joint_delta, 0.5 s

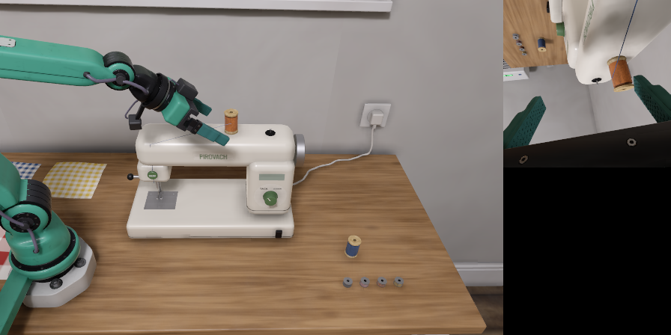R joints -20 -25 131 24 0, 363 131 332, 72 26 -65, -34 94 0, 110. Camera 407 -572 775, 4 78 -62, 100 -3 3

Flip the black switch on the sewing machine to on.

R655644509371499500
